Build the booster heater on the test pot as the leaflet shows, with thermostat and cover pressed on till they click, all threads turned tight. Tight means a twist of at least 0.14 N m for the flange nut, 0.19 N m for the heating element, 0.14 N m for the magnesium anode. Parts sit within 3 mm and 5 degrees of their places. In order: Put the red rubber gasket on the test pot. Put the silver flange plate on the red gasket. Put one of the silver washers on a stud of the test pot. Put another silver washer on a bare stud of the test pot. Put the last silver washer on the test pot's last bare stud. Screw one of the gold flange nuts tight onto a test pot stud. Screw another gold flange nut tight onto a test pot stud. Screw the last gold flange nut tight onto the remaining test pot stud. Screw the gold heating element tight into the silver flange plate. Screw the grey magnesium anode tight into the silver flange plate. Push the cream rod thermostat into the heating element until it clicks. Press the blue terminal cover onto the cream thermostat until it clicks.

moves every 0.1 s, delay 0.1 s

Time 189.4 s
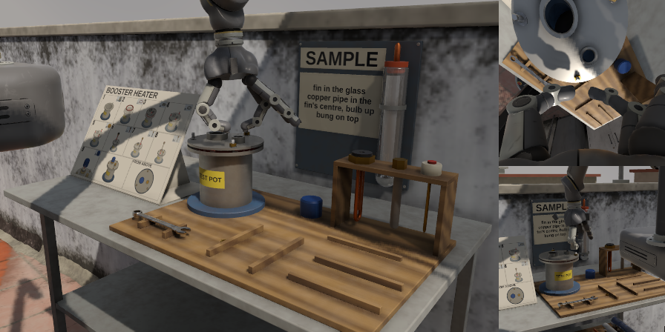C515 R491548482511599495597491524020t500477658i530624657m500521660r470625657e436410431

R490532451491476495500
R492538455491477496500
R492544462492478496500
R494549470493480496500
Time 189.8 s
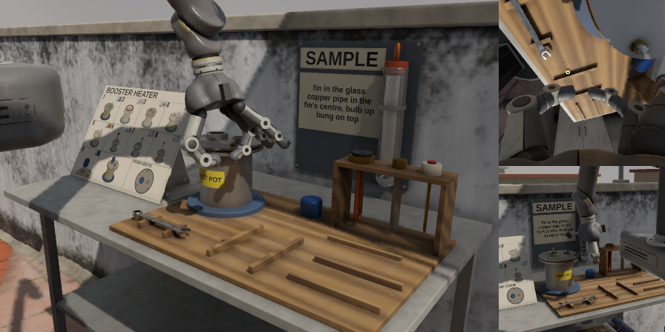C515 R487563461520597489580490559021t500477658i530624657m500521660r470625657e434413434

R495552479493484497500
R497549487494489498500
R499538493497493499500
R499525497499496500500
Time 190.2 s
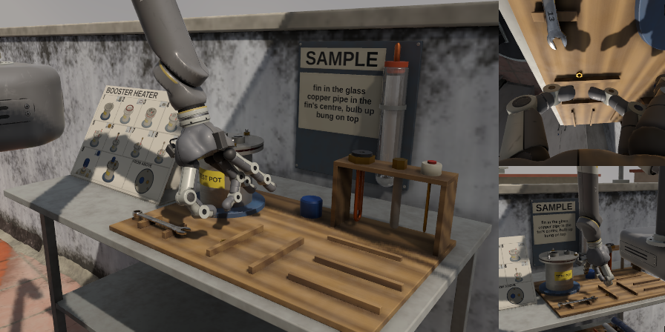C515 R485585453527595485565494576021t500477658i530624657m500521660r470625657e433429448

R499511499
hold
hold
hold
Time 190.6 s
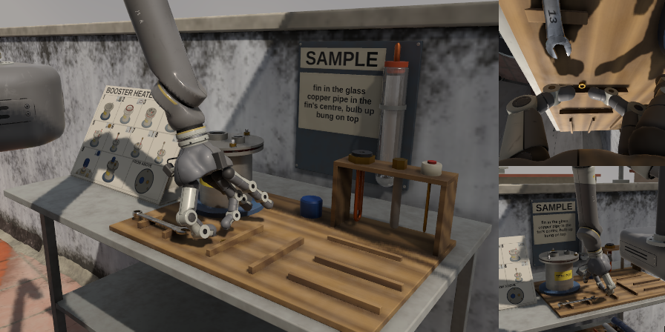C515 R485589452527595485563494577021t500477658i530624657m500521660r470625657e433432449

hold
R504505499500499499500
R506510498
R505511499
R504510499
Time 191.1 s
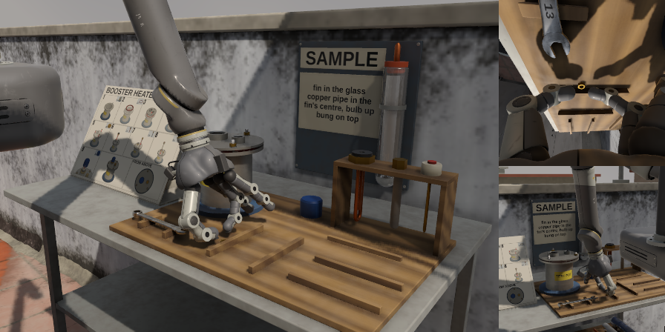C515 R486592452528595486562493578021t500477658i530624657m500521660r470625657e434435451

R502506499
hold
hold
Rt500504500m500496500
Rt500505500m500495500
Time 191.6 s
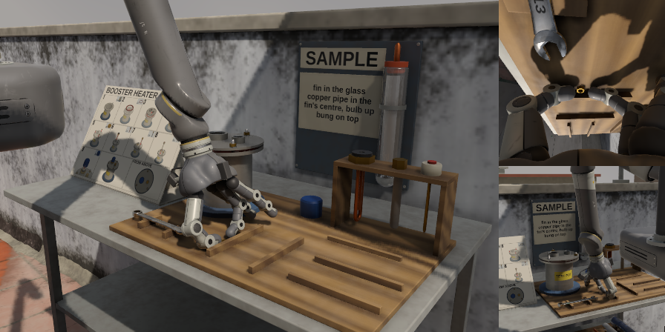C515 R487594452528595486562493578020t500477658i530624657m500521660r470625657e434436452

Rm500495500
Rt500504500m500495500
Rt500503500m500495500
Rt500503500m500495500
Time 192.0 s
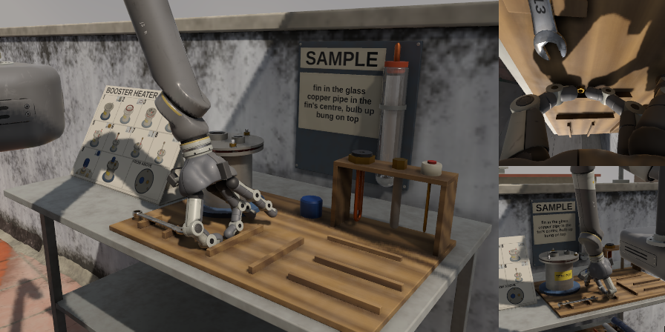C515 R487594452528595486562493578009t500482658i530624657m500515660r470625657e434436452

Rt500504500m500495500
Rt500500499m500498498
Rt500502498i500498503m500495497r500496504
Ri500496504r500494505
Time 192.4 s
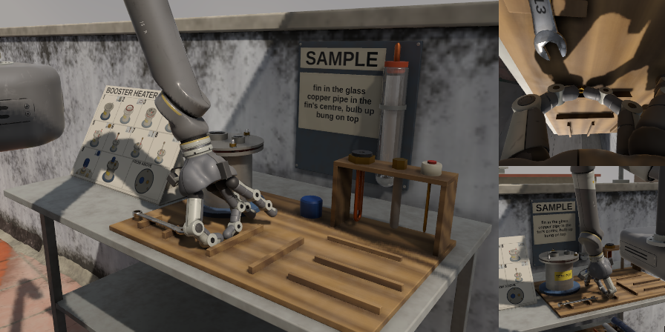C515 R487594452528595486562493578006t500483658i530624657m500512660r470624657e434436451

Rt500504498i500494505m500494497r500493506
Ri500492506m500493497r500492506
Rt500505498i500492506r500492506
Ri500492506m500492496r500492506
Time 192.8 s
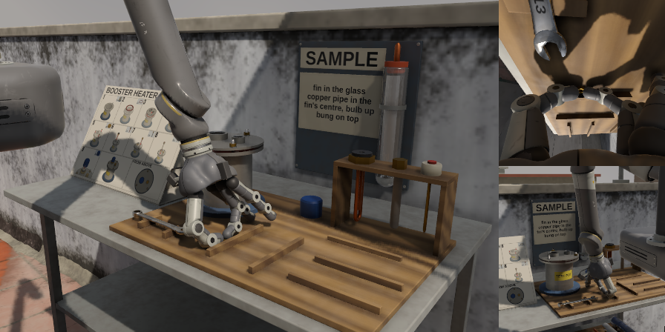C515 R487594452528595486562493578005t500483658i530618663m500512660r470616664e434436451

Rt500506497i500492505m500491495r500492505
R500498499500501500500i500492505m500490495r500493504
R499486501501507501500t500507496i500492505m500489494r500494504
R498473505504515502500i500492505r500493504
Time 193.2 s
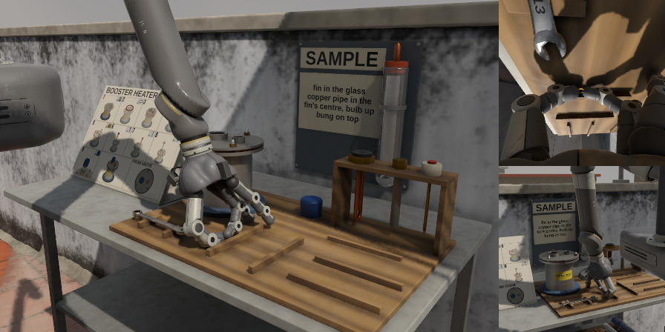C515 R487593452528595486564492577005t500483658i530611667m500512660r470606670e434434450

R496461515508526503500t500508495i500493504m500488493r500493504
R492454525510536504500t500508496i500493504
R489453534509541505500i500493504r500496502
R487456537508543506500i500494503r500497501
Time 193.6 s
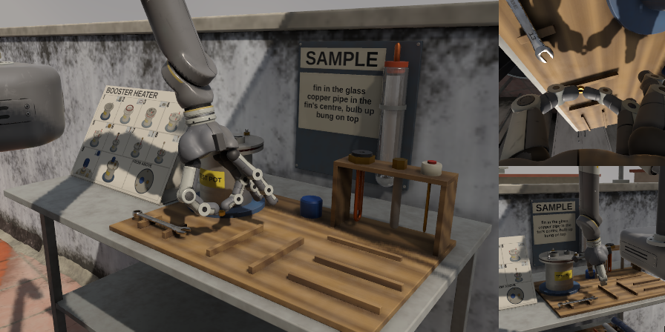C515 R484575460518598488591488540005t500483658i530603672m500512660r470599674e436419439

R486458540507543506500i500494503r500497501
R486460541505543506500i500495503r500497501
R486463542503543507500
R486465542502543507500
